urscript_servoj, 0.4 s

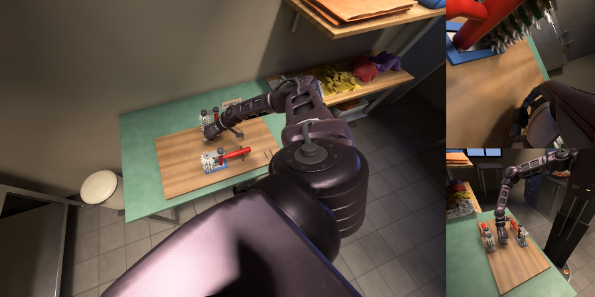R joints 54 58 -100 78 138 -20 -113, 460 -261 45, 32 -6 -94, 19 98 0, 13, tips 14 21 90, 15 57 92, 6 36 56, -8 34 51, -18 34 45. Torso joints 807. Base. Head -39 62. Camera 101 -45 709, 37 -30 -88, -64 -77 0
servoj([0.9338, 1.0083, -1.7401, 1.3678, 2.4113, -0.3459, -1.9677])
rq_move(214)
set_thumb([0.014, 0.021, 0.090])
set_index([0.015, 0.057, 0.092])
set_middle([0.006, 0.036, 0.056])
set_ring([-0.008, 0.034, 0.051])
set_little([-0.018, 0.034, 0.045])
set_torso([0.807])
set_base([0.000, 0.000, 0.0000])
set_head([-0.6883, 1.0749])

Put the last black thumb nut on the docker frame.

servoj([1.2715, 1.1638, -2.0067, 1.7645, 2.0966, -0.3377, -1.6289])
rq_move(255)
set_thumb([0.014, 0.024, 0.089])
set_index([0.016, 0.050, 0.090])
set_middle([0.006, 0.036, 0.053])
set_ring([-0.008, 0.034, 0.048])
set_little([-0.018, 0.034, 0.044])
